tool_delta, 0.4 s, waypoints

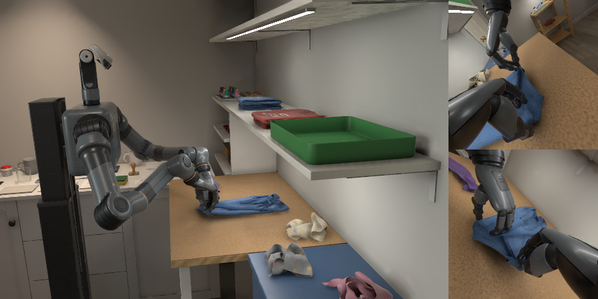R -96 578 1538, -1 100 0, 89 0 45, 0, tips 16 46 122, 24 57 125, 6 58 125, -13 51 121. L -103 615 1679, 2 100 0, -38 1 93, 42, tips 17 -19 123, 26 -77 125, 6 -78 124, -15 -74 121. Base. Camera 1463, -1 22 98, 100 4 0

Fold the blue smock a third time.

R500500500t505527485i499483492m500488494r500500500 L500503504499501500489t500496500i499508500m500507500r500508500 B500500500
